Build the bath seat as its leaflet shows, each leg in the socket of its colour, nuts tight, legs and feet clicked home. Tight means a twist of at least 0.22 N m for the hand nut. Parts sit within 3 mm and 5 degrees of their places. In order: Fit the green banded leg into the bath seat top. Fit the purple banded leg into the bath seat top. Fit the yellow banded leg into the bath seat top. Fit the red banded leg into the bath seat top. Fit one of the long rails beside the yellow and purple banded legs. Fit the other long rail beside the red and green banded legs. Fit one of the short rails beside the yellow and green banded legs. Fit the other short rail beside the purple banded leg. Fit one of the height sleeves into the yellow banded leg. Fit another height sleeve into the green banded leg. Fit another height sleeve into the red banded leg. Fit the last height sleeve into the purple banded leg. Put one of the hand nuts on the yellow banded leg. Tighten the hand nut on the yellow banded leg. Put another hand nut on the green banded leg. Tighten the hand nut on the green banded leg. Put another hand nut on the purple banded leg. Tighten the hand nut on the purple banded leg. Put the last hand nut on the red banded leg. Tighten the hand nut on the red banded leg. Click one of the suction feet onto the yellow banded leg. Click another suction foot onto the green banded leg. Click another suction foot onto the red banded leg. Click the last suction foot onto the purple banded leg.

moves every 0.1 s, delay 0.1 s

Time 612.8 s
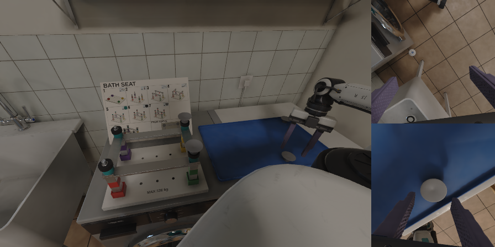C537 R614614354488598483581500441064e622536291 L401561243500600500473500404128e391515172 E454537

R499515500
R499519501
R500517500
R500513500e500506501
R500510500
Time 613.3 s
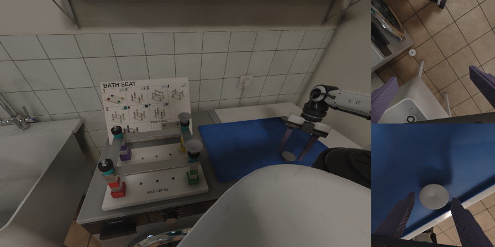C537 R613622354488598483581500441064e622538292 L401561243500600500473500404128e391515172 E454537

R500507500
R501505500
hold
hold
R499500500500500500460
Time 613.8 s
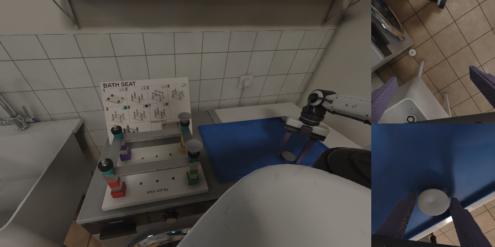C537 R614625354488598483581500441061e622538293 L401561243499600500473500404128e391515172 E454537

R500500500500500500460
R500500500500500500490
R500491500500500500490
R499478501500500500490
R494467504500500501500
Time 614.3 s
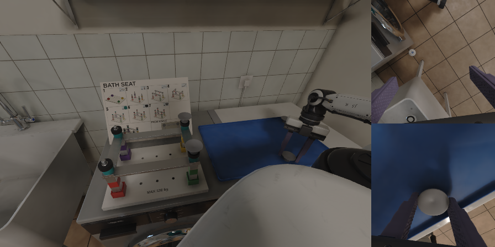C537 R613622354488598483581500441052e622537292 L401561243499600500473500404128e391515172 E454537

R487459507500501502500e499494503
R477457509e498496506
R469459509499501501500e497498509
R463463509499501502500
R458468508499501503500
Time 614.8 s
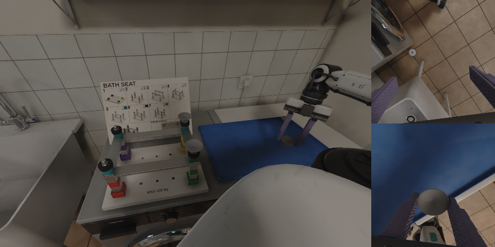C537 R602601358486598484580502440052e621535295 L401561243499600500473500404128e391515172 E454537

R455472507499501502500e492493518
R453474507499502502500e491492519
R451477506499502502500
R451479505499502503500
R450482504
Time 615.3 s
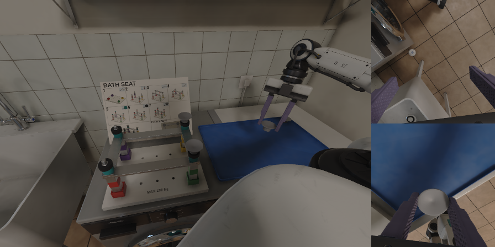C537 R577585362482597483578503438052e616532306 L401560243499600500473500404128e391515172 E454537

R449483503500501502500
R448485501500502502500
R448486500499502502500
R448487499499502502500
R448488498500502501500
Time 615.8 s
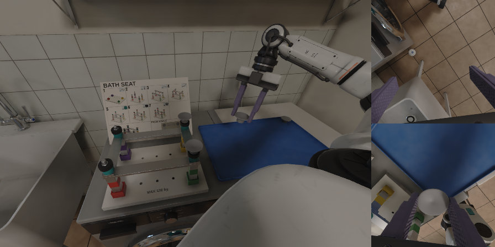C537 R549577363479596482576505435052e606535320 L401561243499600500473500404128e391515172 E454537

R449489495500502501500
R449490492499503501500
R448490490
R448491488500502501500e470502522 Le500500501
R450493485500503500500
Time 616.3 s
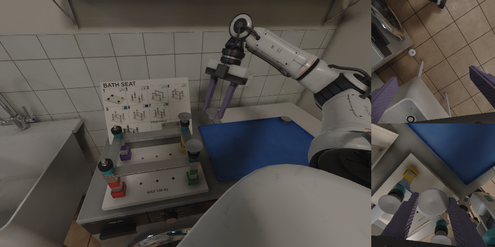C537 R520571359477596483573505432052e590538333 L401561243499600500473500404128e391515172 E454537

R451493483500503500500
R451494480500502500500
R452495478500502499500
R453496476500502499500
R454497474500502499500
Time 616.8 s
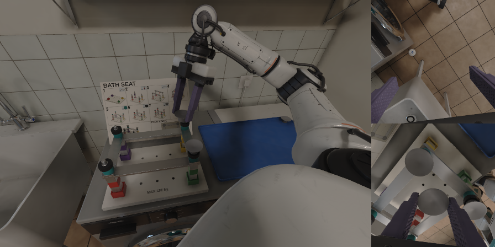C537 R494568348478596484570504428052e570538343 L401561243499600500473500404128e391515172 E454537

R455497472500502499500
R456498471500502499500e460493507 Le500500501
R457500470500502499500e461490504
R457500470500502498500e457489501
R457502471500502498500
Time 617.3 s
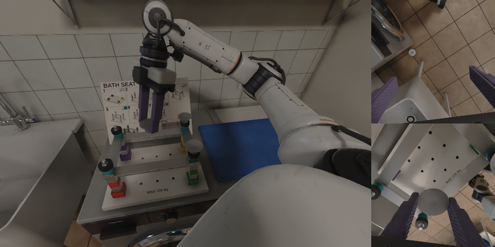C537 R469568332481597485567502426052e547535346 L401561243499600500473500404128e391516172 E454537

R457503471500502499500
R460504474500502499500
R465506477
R472508482500501500500
R480510487
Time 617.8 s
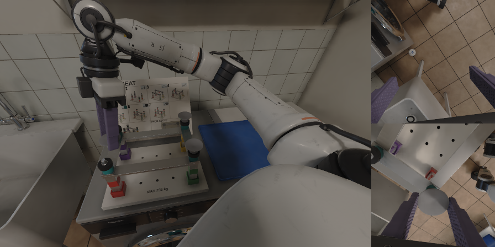C537 R448568318484598486565500424052e525531342 L401560243499600500473500404128e391515172 E454537

R490508493
hold
R500500500500500500500
hold
hold
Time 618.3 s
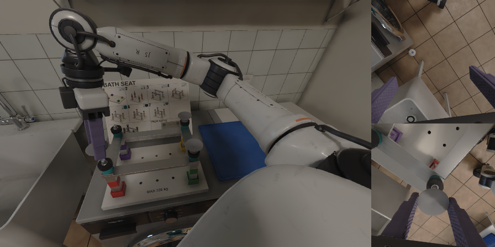C537 R444571316484598486564500423052e523532342 L401560243499600500473500404128e391515172 E454537

R500504499501500499500
R500510498502500498500
R500513498
R500512499
R500510500
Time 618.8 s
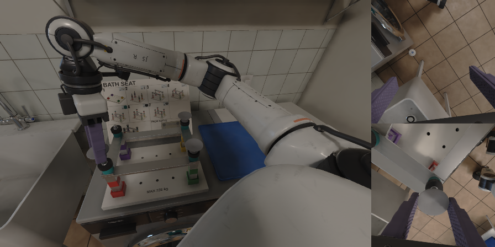C537 R444575315486598488564500423052e522534342 L401560243500600500473500404128e391515172 E454537

R500509500
R500510500
R500512500
R500513500
R500515500501500499500
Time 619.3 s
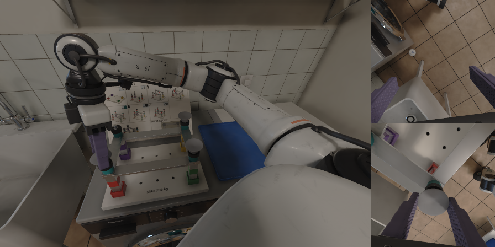C537 R444580315485598488564501423052e523536342 L401560243499600500473500404128e390515172 E454537

R500517500
hold
hold
R500509500500500499500
R500502500500500500500
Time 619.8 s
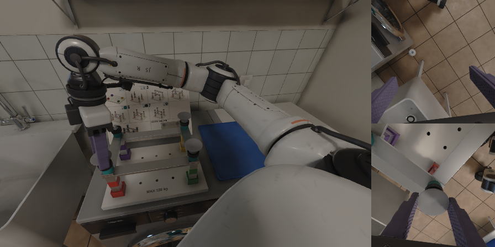C537 R443580315484598489564501423052e523536343 L401560243499600500473500404128e390515172 E454537

R499499500
R499497500
R499496500
hold
hold
R499496500500500500512
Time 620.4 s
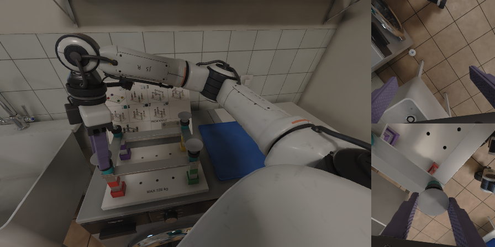C537 R444580315485598488564501423052e523536342 L401560243499600500473500404128e391515172 E454537

hold
hold
hold
hold
R501501499500500500500
R501494500
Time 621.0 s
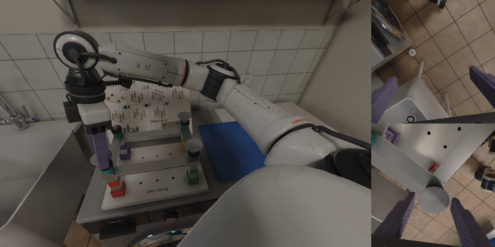C537 R444579315484598488564501423064e523535342 L401560243499600500473500404128e391515172 E454537

R500482500
R509477505501500500500
R526483513502499502500
R539491521503499503500
R545496525504499504500
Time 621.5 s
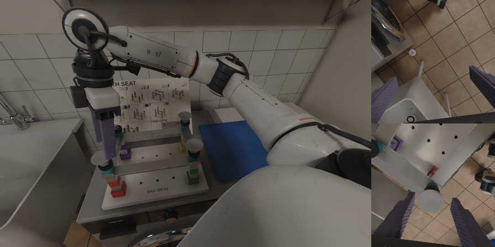C537 R453570320481598491565506424064e533532344 L401560243500600500473500404128e391515172 E454537

R546500526505499504500
R546501525505499503500
R546502525505499503500
R547503526505499503500
R547504526506499502500
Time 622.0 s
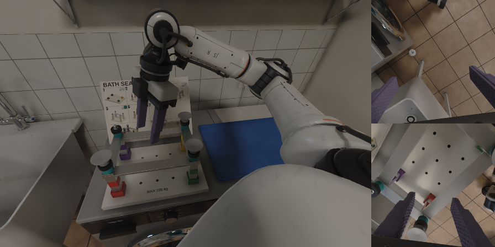C537 R479571334474596501565518426064e565536344 L401560243500600500473500404128e391515172 E454537

R546504526506499502500
R546504526507500502500e556500477
R547505526507500502500
R547506526507500501500
R547507526507500500500
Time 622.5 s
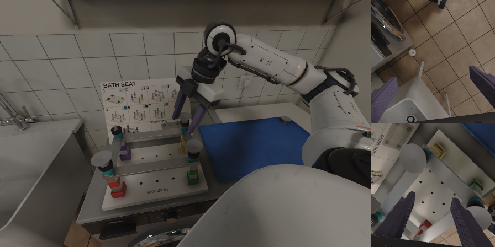C537 R504574349469594513564530430064e595537330 L401561243500600500473500404128e390515172 E454537

R546506527507500500500
R547506526507500499500
R548507526507500498500e530500465
R548508526507500497500e525500466
R547508526508501497500e520498468
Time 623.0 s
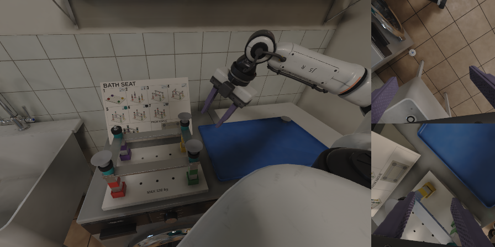C537 R530578363471592525565538435064e613536311 L401561243500600500473500404128e391515172 E454537

R548508526508501496500e516498471
R548508526507500495500
R548508526507500494500
R548509526507501493500
R548510525507501493500e505500486
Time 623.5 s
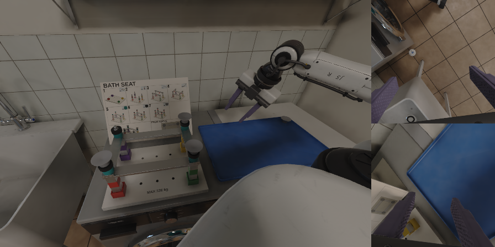C537 R557582377480590537569540440064e620534297 L401561243500600500473500404128e391515172 E454537

R549510525507500492500e504500488
R549510526507500491500e503500491
R549510526506500490500
R548510525506500490500
R549511525506500489500
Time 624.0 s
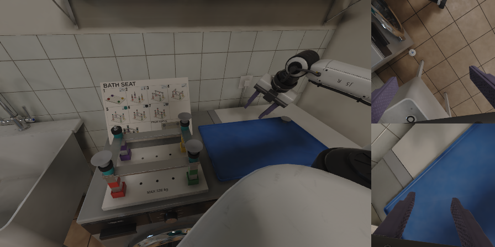C537 R583588391494588548576535445064e622534292 L401561243500600500473500404128e391515172 E454537

R549512525506499489500e500500500
R548512525506499489500e499501503
R548512525506499488500e498501506
R548513524505499488500e498501506
R547514524505499488500e497501509
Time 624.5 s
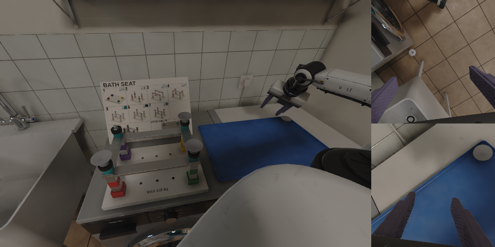C537 R613596406513582557584522450064e621534294 L401560243499600500473500404128e391515172 E454537

R547514525504498488500e496503511
R546516525504498489500
R545517525504498489500
R545518524504498489500
R541519522503498491500
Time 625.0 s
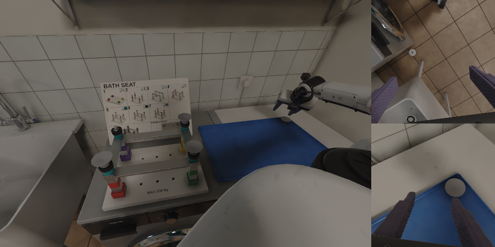C537 R636605418525575562589508454064e617537303 L401561243500600500473500404128e391515172 E454537

R535519519502499492500
R528516516502499494500e489509521
R521513513502499496500e488509517
R514509509502500497500e491506512
hold
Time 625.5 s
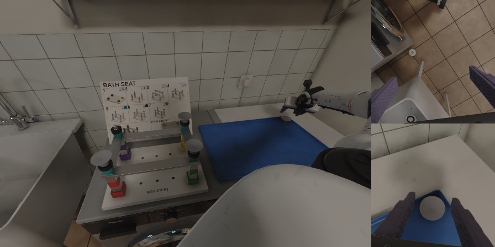C537 R651612425531570565590500456064e611539313 L401560243499600500473500404128e391515172 E454537

hold
hold
hold
R500510501500500500497
R499519501
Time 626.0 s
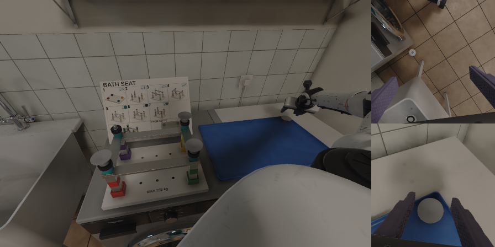C537 R651613426531569565590500456064e610540315 L401560243499600500473500404128e391515172 E454537

R499519501
R500516500
R500512500
R500509500
R500506500
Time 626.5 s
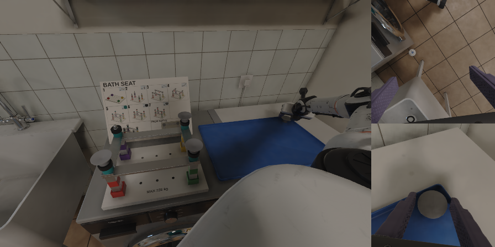C537 R651621426531569565590500456061e607541319 L401560243499600500473500404128e391515172 E454537

R500504500
hold
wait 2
R500500500500500500460
R500500500500500500460
R500500500500500500460
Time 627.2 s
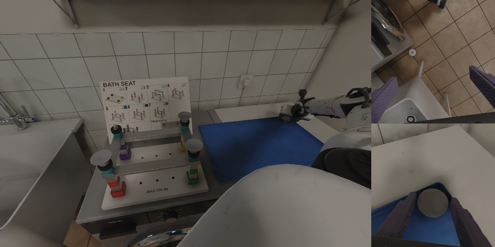C537 R651622426531569565590500456053e606541319 L401560243500600500473500404128e391515172 E454537

R500500500499500500460
R500500500500500500490
R500500500500500500490
R500494499500500500490
R499482500
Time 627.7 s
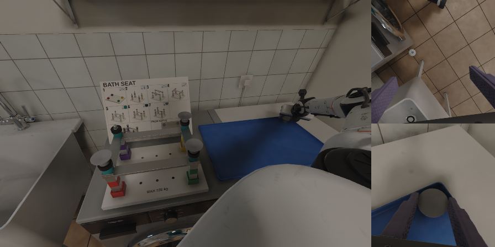C537 R651621426531570565590500456053e607541319 L401560243499600500473500404128e391515172 E454537

R496469498500498500500
R490459497500497500500
R482455495500496500500
R473457492500495500500
R465461489500494500500
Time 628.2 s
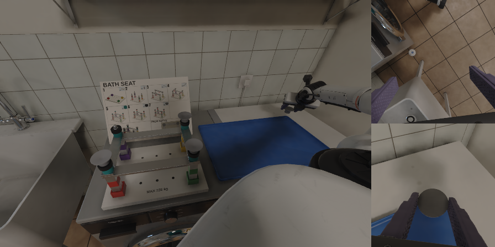C537 R643600423528570566592499461053e615535307 L401560243499600500473500404128e391515172 E454537

R459466488500494501500e512492475
R455472487500493501500e510495478
R453477486500493501500e507493482
R451481485500493501500
R449482485500492501500
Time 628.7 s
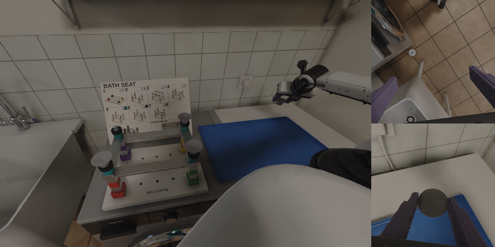C537 R619585416520569570596500473053e620531296 L401561243500600500473500404128e391515172 E454537

R449484484499491501500
R448486484499491501500
R447488484499491501500e501500497
R447489484499491501500e500501500
R447490484499491500500e499500503
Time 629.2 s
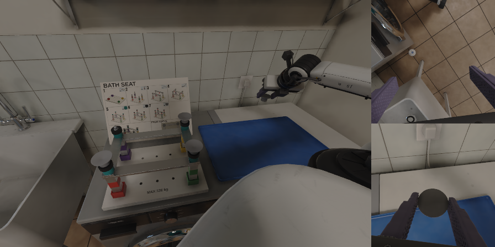C537 R592576407509569572599500488053e621529292 L401561243499600500473500404128e391515172 E454537

R447491483499491500500e498501506
R447492483500491501500e497502508
R447492484500491501500e497502510
R447492484500490500500e494502515
R448493483499490500500e494503516
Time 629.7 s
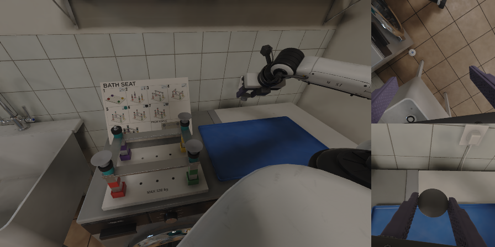C537 R563571398497569572600499505053e619530298 L401561243499600500473500404128e391515172 E454537

R448494483499490501500e492505519
R447494483500490501500
R447494483500491500500
R448495483500491500500
R448495484500491500500
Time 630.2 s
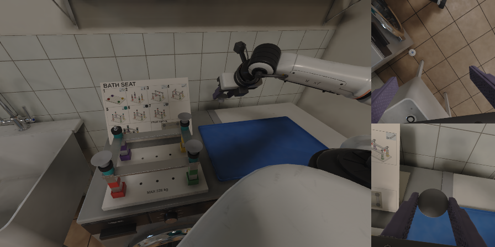C537 R531568388483569570597500524053e613532310 L401561243499600500473500404128e391515172 E454537

R447496483500490500500
R447497483500491500500
R448497483500491500500
R448497482500491501500
R448498482500491501500
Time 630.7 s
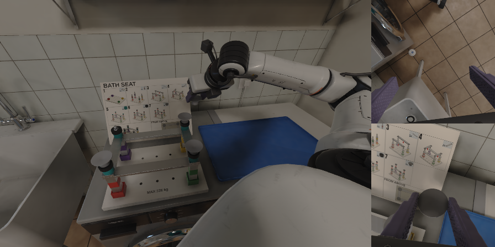C537 R503566378471569566591500541053e597538329 L401561243499600500473500404128e391515172 E454537

R448499483500492500500
R447499483500492500500
R447499482500492501500e454505522
R448499482500492501500e455505518
R448500482500493500500e451505515
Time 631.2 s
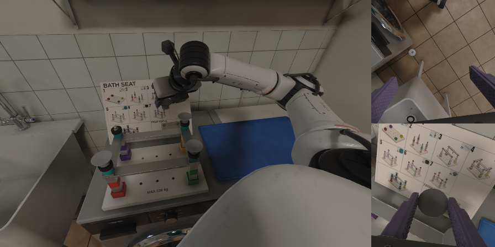C537 R474565368461570561584500554053e572542342 L401560243499600500473500404128e391515172 E454537

R448502483500493500500e450505511
R449503483500494501500e452503507
R450504482501494501500
R452503483501494501500
R457505485500495501500
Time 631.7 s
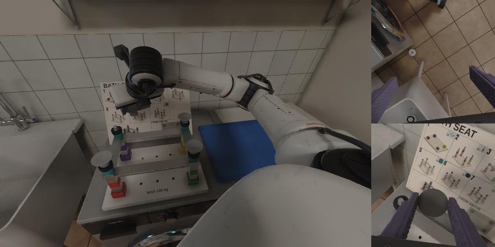C537 R449567360456569557579500561053e546545346 L401561243499600500473500404128e391515172 E454537

R466507488500497500500
R475508492500498500500
R485507495500498501500
R494504498
hold
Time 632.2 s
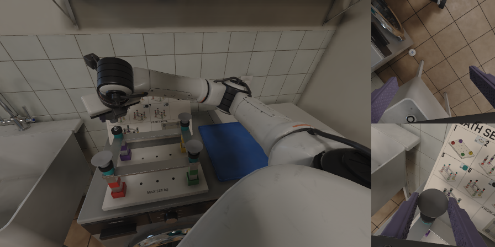C537 R437571356453569555576500565053e535547345 L401561243499600500473500404128e391515172 E454537

hold
hold
R500506499499500499500
R499511499
R499512500499500499500
R500510500
